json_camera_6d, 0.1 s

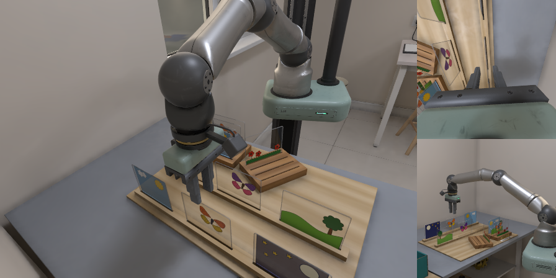R -13 101 461, 9 83 55, -61 48 -63, 28. Base. Camera 493, -9 -83 -54
{"arm": {"position": [-0.013, 0.101, 0.461], "rotation": [0.786, 0.278, -0.552, -0.611, 0.481, -0.628], "gripper": 0.028}, "base": [0.000, 0.000, 0.000]}

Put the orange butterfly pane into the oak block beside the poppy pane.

{"arm": {"position": [-0.012, 0.105, 0.464], "rotation": [0.787, 0.278, -0.550, -0.610, 0.477, -0.633], "gripper": 0.028}, "base": [0.000, 0.000, 0.000]}
